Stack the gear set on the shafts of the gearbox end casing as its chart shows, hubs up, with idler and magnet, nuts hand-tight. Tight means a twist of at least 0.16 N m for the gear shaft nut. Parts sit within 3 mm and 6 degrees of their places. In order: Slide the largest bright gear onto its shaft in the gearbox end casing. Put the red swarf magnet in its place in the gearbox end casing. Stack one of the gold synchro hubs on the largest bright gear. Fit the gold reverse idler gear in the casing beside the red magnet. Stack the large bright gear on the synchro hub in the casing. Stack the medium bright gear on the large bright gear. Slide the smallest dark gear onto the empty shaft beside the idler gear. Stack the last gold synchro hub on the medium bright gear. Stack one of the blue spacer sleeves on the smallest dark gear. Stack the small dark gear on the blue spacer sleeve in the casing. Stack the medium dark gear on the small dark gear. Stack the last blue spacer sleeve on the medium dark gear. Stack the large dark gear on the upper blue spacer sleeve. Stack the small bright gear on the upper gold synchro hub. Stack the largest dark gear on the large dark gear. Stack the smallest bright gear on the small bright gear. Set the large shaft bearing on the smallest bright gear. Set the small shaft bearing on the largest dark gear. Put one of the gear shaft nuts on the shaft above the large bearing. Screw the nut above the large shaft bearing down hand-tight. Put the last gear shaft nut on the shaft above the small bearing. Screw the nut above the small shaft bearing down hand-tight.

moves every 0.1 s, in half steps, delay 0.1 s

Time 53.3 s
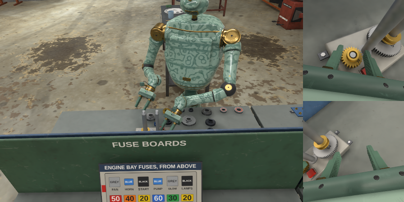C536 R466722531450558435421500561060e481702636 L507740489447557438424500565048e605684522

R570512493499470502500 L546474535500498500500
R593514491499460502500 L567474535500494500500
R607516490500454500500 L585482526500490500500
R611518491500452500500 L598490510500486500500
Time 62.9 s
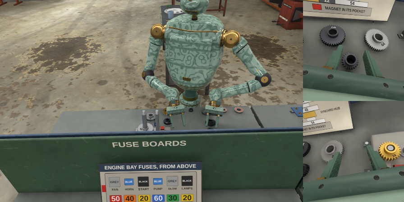C536 R530735494513557419401500484060e484699598 L581739497475557422405500531048e661679536

R583514452500486500500
R567512462500488500500
R551508472500490500500
R530504483
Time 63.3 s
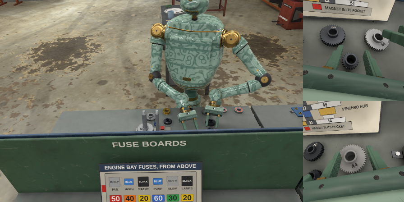C536 R548739484521557421403500474060e496695585 L581739497475557422405500531048e661679536

hold
R500500500
hold
hold
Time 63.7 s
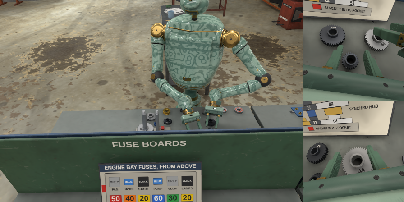C536 R552739481523557421404500472060e499694582 L581739497475557422405500531048e661679536

R499518502
R497536500
R498538499
R500530500
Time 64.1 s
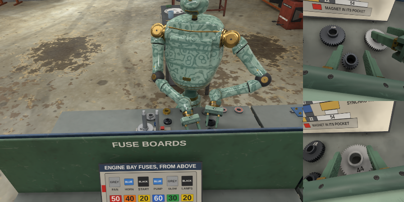C536 R552744481523557421404500472060e500694582 L581739497475557422405500531048e661679536

R499518502
hold
hold
hold
R500500500500500500460
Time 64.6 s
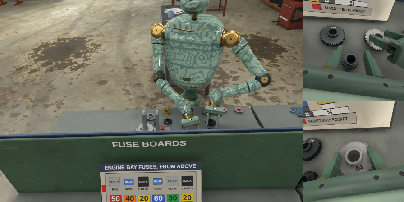C536 R552748481523557421404500472060e502694582 L581739497475557422405500531048e661679536

R500498500500500500460
R502498501500500500460
R500498500500500500490
R500482500500500500490
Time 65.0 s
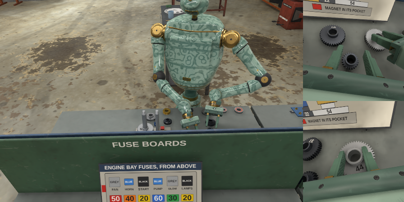C536 R552748481523557421404500472039e502694582 L581739497475557422405500531048e661679536

R500456500500500500490
R497426500
R487400503498502499500e465498505
R476388504498504499500e465498505
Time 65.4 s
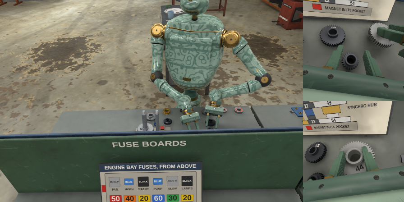C536 R550734482522558422404500473039e496694582 L581739497475557422405500531048e661679536

R468390505498506499500
R461392504496508499500
R459392503496508499500
R455394504498508499500
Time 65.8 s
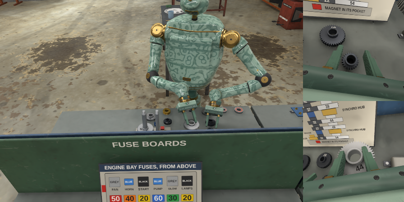C536 R544714483519558421403500477039e490693582 L581739497475557422405500531048e661679536

R447398505498510499500e477488494
R434410508497510500500e474490500
R421420511497510500500e462490502
R412436513497510500500e454488509
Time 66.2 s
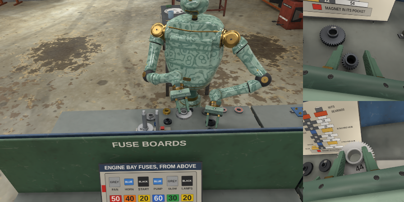C536 R531695485513558420401500484039e484690581 L581739497475557422405500531048e661679536

R399450513497510500500e445488517
R395466515498510499500e440488526
R392482515498510499500e437488536
R389492515497510500500e438486544
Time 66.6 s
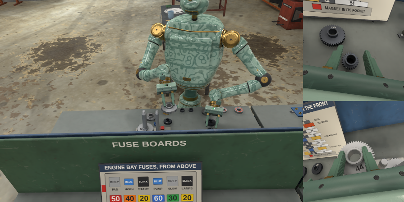C536 R509686488508558419400501491039e473688585 L581739497475557422405500531048e661679536

R389496518499510502500e441486547
R394498519499508502500e445484545
R402500515500508500500
R420500512500508500500
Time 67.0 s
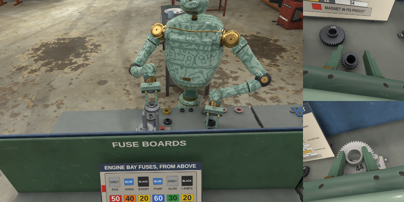C536 R485686492502558418400500497039e460685595 L581739497475557422405500531048e661679536

R440498510497506500500
R464496506
R486496504499502502500
R497496503
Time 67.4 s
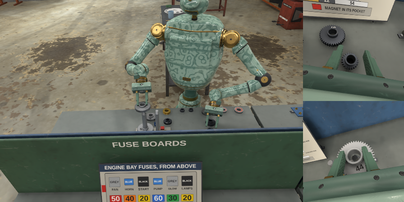C536 R474687493499557418400500501039e453682601 L581739497475557422405500531048e661679536

hold
hold
R506508489 L500516503500500500505
R511522480 L500532503
